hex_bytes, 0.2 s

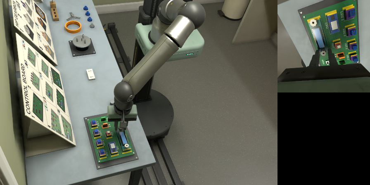R 42 1039 693, 0 100 0, -99 0 -12, 25. Base. Camera 1087, 9 76 65, 99 -11 0

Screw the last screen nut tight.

7FF8017F67FA7F8253C5B800800800
